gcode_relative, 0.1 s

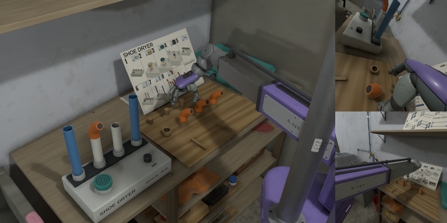R 536 537 137, -1 0 -100, -38 92 0, 80, tips 15 -1 122, 24 95 122, 6 95 123, -8 31 78, -18 32 70. Base. Camera -578 339 918, 78 19 -60, 23 -97 0

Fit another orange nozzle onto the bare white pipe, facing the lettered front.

G91 G1 X0.0 Y0.0 Z-7.0 A0.0 B0.0 C0.0 S69.7
M100 (thumb) 0.0 4.0 0.0
M100 (index) 0.0 -4.0 0.0
M100 (middle) 0.0 -4.0 0.0
